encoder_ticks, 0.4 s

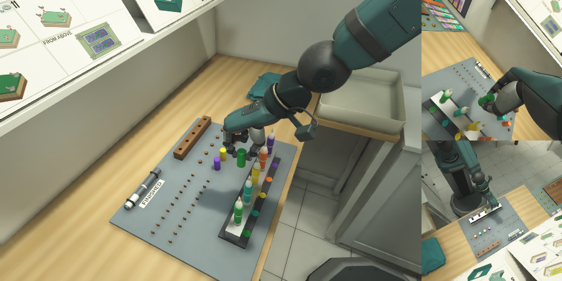R joints -10 21 121 0 -1, 567 109 1001, 0 -1 -100, 98 19 0, 7, tips 15 31 124, 16 60 125, 7 45 62. Torso joints 682. Camera 433 451 1383, 38 -62 -68, -87 -49 -4
1929,2292,3425,2053,2042,7,15,31,124,16,60,125,7,45,62,682

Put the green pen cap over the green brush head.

1835,2262,3440,2071,2043,0,16,41,121,17,50,122,7,45,62,682
